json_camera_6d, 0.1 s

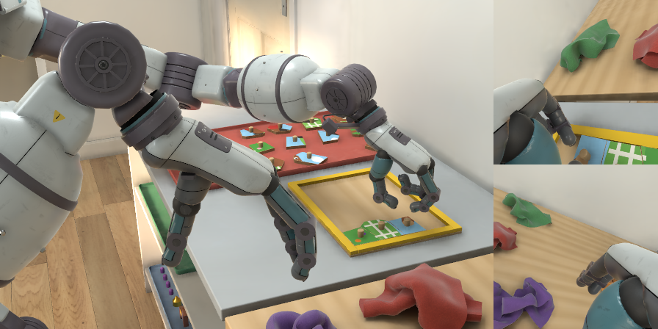R -13 100 740, 4 91 41, 99 1 -13, 119, tips 21 -14 152, 30 130 154, 6 130 155. L 302 85 1281, 9 92 39, -87 -12 49, 10, tips 24 -36 133, 26 -79 135, 9 -53 88. Base. Camera 654, -4 -91 -41
{"right": {"position": [-0.013, 0.100, 0.740], "rotation": [0.119, -0.411, 0.904, 0.992, 0.009, -0.126], "gripper": 0.119, "thumb": [0.021, -0.014, 0.152], "index": [0.030, 0.130, 0.154], "middle": [0.006, 0.130, 0.155]}, "left": {"position": [0.302, 0.085, 1.281], "rotation": [-0.494, 0.378, -0.783, -0.865, -0.122, 0.486], "gripper": 0.010, "thumb": [0.024, -0.036, 0.133], "index": [0.026, -0.079, 0.135], "middle": [0.009, -0.053, 0.088]}, "base": [0.000, 0.000, 0.000]}

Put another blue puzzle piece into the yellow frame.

{"right": {"position": [-0.013, 0.099, 0.740], "rotation": [0.119, -0.410, 0.904, 0.992, 0.009, -0.126], "gripper": 0.119, "thumb": [0.021, -0.014, 0.152], "index": [0.030, 0.130, 0.154], "middle": [0.006, 0.130, 0.155]}, "left": {"position": [0.283, 0.063, 1.315], "rotation": [-0.376, 0.390, -0.841, -0.923, -0.077, 0.378], "gripper": 0.009, "thumb": [0.024, -0.037, 0.133], "index": [0.026, -0.079, 0.135], "middle": [0.009, -0.055, 0.092]}, "base": [0.000, 0.000, 0.000]}
